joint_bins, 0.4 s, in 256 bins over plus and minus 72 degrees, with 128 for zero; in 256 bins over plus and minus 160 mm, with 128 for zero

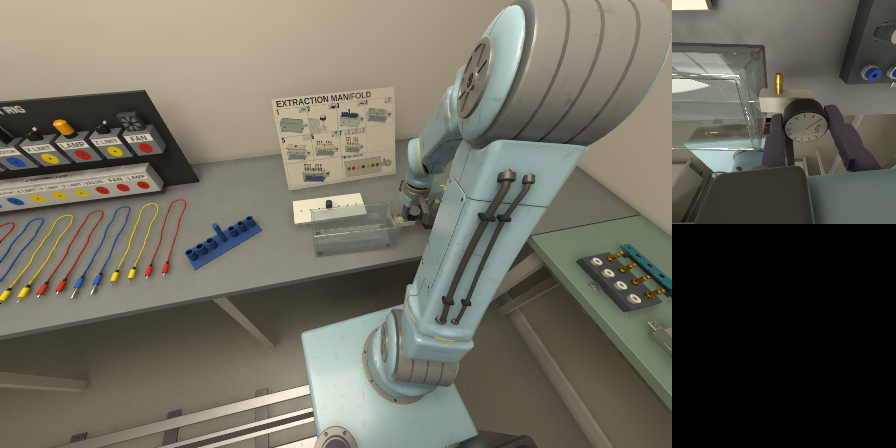R joints 21 11 -3 131 -11 45 -43, 376 -139 107, 0 0 -100, 12 -99 0, 40. Torso joints 488. Base. Head -15 52. Camera 13 165 608, 60 -16 -79, -26 -97 0

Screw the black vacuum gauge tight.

116 131 115 124 133 130 198 130 128 128 128 128 128 128
